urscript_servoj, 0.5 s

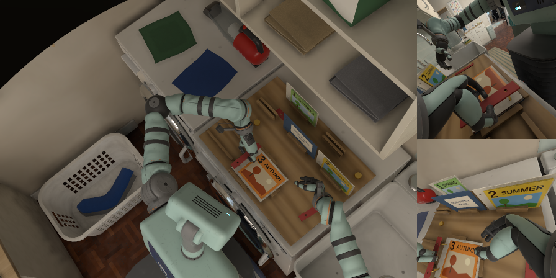R joints 84 63 -62 113 -99 56 -90, 494 -1 973, -33 85 -41, 77 -1 -64, 21, tips 13 22 105, 18 56 105, 4 56 105. L joints 70 77 -52 111 148 -86 -14, 423 207 914, -26 1 -97, -2 100 2, 10, tips 14 -24 91, 15 -54 92, 6 -38 53. Torso joints 167. Base. Camera 144 -268 2485, 13 36 -92, 78 -61 -13
servoj([1.4737, 1.0949, -1.0847, 1.9707, -1.7299, 0.9709, -1.5678]) # right
rq_move(187) # right
set_thumb([0.013, 0.022, 0.105]) # right
set_index([0.018, 0.056, 0.105]) # right
set_middle([0.004, 0.056, 0.105]) # right
servoj([1.2282, 1.3498, -0.9051, 1.9420, 2.5828, -1.5019, -0.2366]) # left
rq_move(225) # left
set_thumb([0.014, -0.024, 0.091]) # left
set_index([0.015, -0.054, 0.092]) # left
set_middle([0.006, -0.038, 0.053]) # left
set_torso([0.167])
set_base([0.000, 0.000, 0.0000])

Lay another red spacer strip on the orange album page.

servoj([1.4234, 1.2530, -0.9913, 1.8959, -1.7484, 0.7672, -1.8770]) # right
rq_move(185) # right
servoj([1.2040, 1.3410, -0.8996, 1.9108, 2.6287, -1.5105, -0.2777]) # left
rq_move(255) # left
set_thumb([0.014, -0.029, 0.088]) # left
set_index([0.016, -0.048, 0.089]) # left
set_middle([0.005, -0.038, 0.054]) # left
set_base([0.000, 0.000, -0.0001])
